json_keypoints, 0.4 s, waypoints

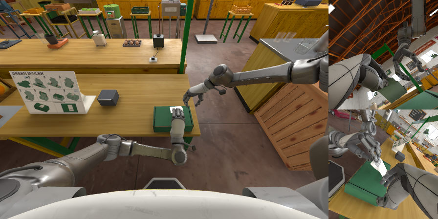R 578 -174 945, -7 1 -100, 6 100 1, 39, tips 14 23 134, 25 79 136, 6 79 136, -11 79 131. L 505 -82 963, 96 0 -29, -29 0 -96, 0, tips 17 -44 134, 25 -57 136, 7 -57 135, -11 -62 131. Base. Head 0 52. Camera 131 -2 1463, 62 0 -79, 0 -100 0
{"right": {"points": [586.0, -175.7, 1065.1, 576.2, -203.6, 945.0, 580.0, -144.3, 945.6], "thumb": [14.1, 23.2, 133.9], "index": [24.7, 78.6, 135.8], "middle": [6.4, 79.0, 135.6], "ring": [-11.2, 79.2, 131.3]}, "left": {"points": [390.6, -81.5, 998.1, 502.4, -82.0, 953.3, 508.3, -82.0, 972.5], "thumb": [17.4, -43.8, 134.3], "index": [25.2, -56.8, 135.6], "middle": [6.7, -56.9, 135.1], "ring": [-11.1, -62.1, 130.7]}, "base": [0.0, 0.0, 0.000], "head": [0.001, 0.899]}

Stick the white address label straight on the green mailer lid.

{"right": {"points": [586.1, -175.8, 1064.9, 576.3, -203.7, 945.0, 580.1, -144.6, 945.5], "thumb": [14.2, 23.9, 133.9], "index": [24.7, 78.5, 135.8], "middle": [6.4, 79.3, 135.3], "ring": [-11.2, 79.1, 131.3]}, "left": {"points": [388.5, -79.1, 975.3, 501.4, -79.6, 933.3, 506.8, -79.6, 952.6], "thumb": [14.9, -48.3, 132.4], "index": [23.7, -53.1, 134.3], "middle": [6.5, -55.1, 134.4], "ring": [-11.1, -62.6, 130.7]}, "head": [0.003, 0.899]}
